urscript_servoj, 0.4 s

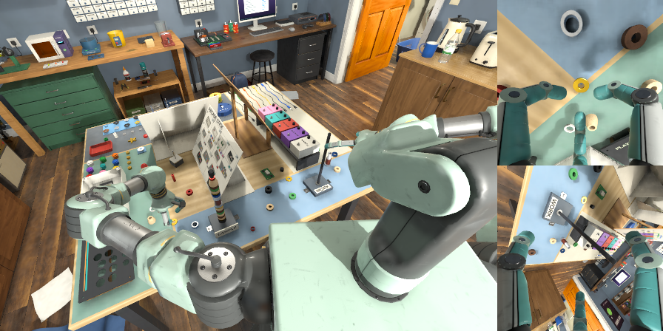R joints 119 49 -126 125 71 -51 81, 544 -179 291, 59 28 -76, 69 32 65, 142, tips 0 -82 147, 71 41 147, -71 41 147. L joints 80 66 -110 77 112 -71 41, 458 519 44, 0 0 -100, -98 -17 0, 44, tips 0 30 132, 26 -15 132, -26 -15 132. Torso joints 418. Base. Camera -91 152 857, 71 4 -70, 0 -100 -5
servoj([2.0684, 0.8515, -2.2063, 2.1760, 1.2306, -0.8919, 1.4130]) # right
rq_move(0) # right
set_thumb([0.000, -0.082, 0.147]) # right
set_index([0.071, 0.041, 0.147]) # right
set_middle([-0.071, 0.041, 0.147]) # right
servoj([1.3883, 1.1460, -1.9219, 1.3508, 1.9475, -1.2318, 0.7236]) # left
rq_move(176) # left
set_thumb([0.000, 0.030, 0.132]) # left
set_index([0.026, -0.015, 0.132]) # left
set_middle([-0.026, -0.015, 0.132]) # left
set_torso([0.418])
set_base([0.000, 0.000, 0.0000])

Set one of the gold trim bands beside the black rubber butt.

servoj([1.3209, 1.1139, -1.9155, 1.2980, 1.9322, -1.1634, 0.6836]) # left
set_thumb([0.000, 0.031, 0.133]) # left
set_index([0.027, -0.015, 0.133]) # left
